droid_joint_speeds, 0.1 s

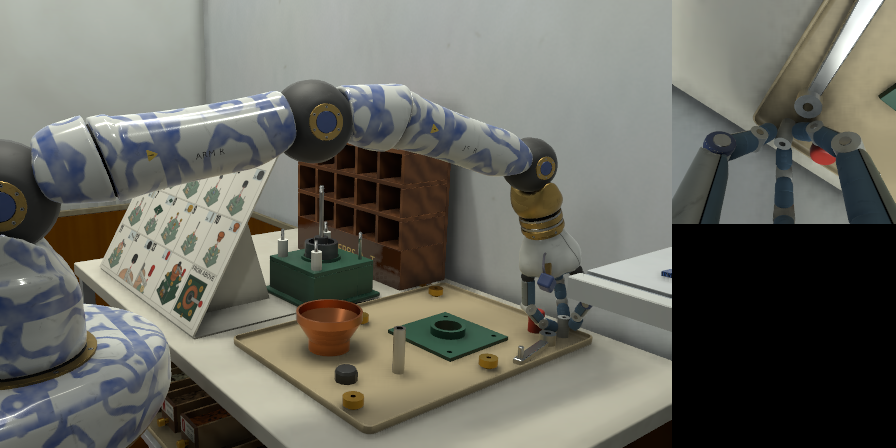R joints 11 73 -5 35 5 52 -109, 780 -157 852, 33 -8 -94, -7 99 -11, 19, tips 0 -17 147, 16 9 147, -15 8 147. Torso joints 526. Base. Camera -52 -717 1219, 57 79 -23, 81 -59 1

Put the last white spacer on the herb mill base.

[0.00, 0.00, 0.00, 0.00, 0.00, 0.00, 0.00, 0.99, 0.000, 0.062, -0.034, -0.082, -0.041, -0.049, 0.079, -0.046, -0.049, 0.000, 0.000, 0.000, 0.00]
